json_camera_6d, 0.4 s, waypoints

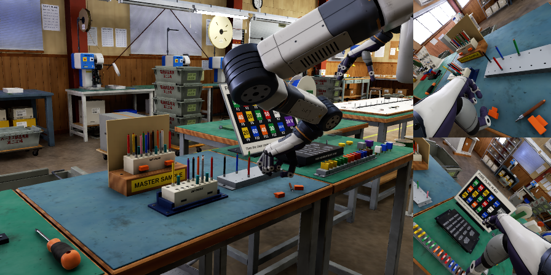R 546 -220 1363, -2 98 20, -80 -13 58, 96, tips 15 -12 123, 21 106 124, 4 106 125, -13 107 122, -28 104 102. L 193 114 1045, -6 97 21, 98 10 -18, 10, tips 17 -29 106, 18 -65 108, 6 -43 74, -10 -40 66, -21 -40 59. Base. Camera 372, 2 -98 -20
{"right": {"position": [0.546, -0.220, 1.363], "rotation": [-0.595, 0.155, -0.789, -0.804, -0.133, 0.580], "gripper": 0.096, "thumb": [0.015, -0.012, 0.123], "index": [0.021, 0.106, 0.124], "middle": [0.004, 0.106, 0.125], "ring": [-0.013, 0.107, 0.122], "little": [-0.028, 0.104, 0.102]}, "left": {"position": [0.193, 0.114, 1.045], "rotation": [0.198, -0.197, 0.960, 0.978, 0.103, -0.180], "gripper": 0.010, "thumb": [0.017, -0.029, 0.106], "index": [0.018, -0.065, 0.108], "middle": [0.006, -0.043, 0.074], "ring": [-0.010, -0.040, 0.066], "little": [-0.021, -0.040, 0.059]}, "base": [0.000, 0.000, 0.000]}

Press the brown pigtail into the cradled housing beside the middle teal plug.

{"right": {"position": [0.546, -0.220, 1.363], "rotation": [-0.595, 0.153, -0.789, -0.804, -0.134, 0.580], "gripper": 0.096, "thumb": [0.015, -0.012, 0.123], "index": [0.021, 0.106, 0.124], "middle": [0.004, 0.106, 0.125], "ring": [-0.013, 0.107, 0.122], "little": [-0.028, 0.104, 0.102]}, "left": {"position": [0.254, 0.145, 1.070], "rotation": [0.091, -0.201, 0.975, 0.994, 0.069, -0.079], "gripper": 0.010, "thumb": [0.017, -0.029, 0.106], "index": [0.018, -0.065, 0.108], "middle": [0.007, -0.043, 0.075], "ring": [-0.010, -0.040, 0.066], "little": [-0.021, -0.040, 0.059]}, "base": [0.000, 0.000, 0.000]}
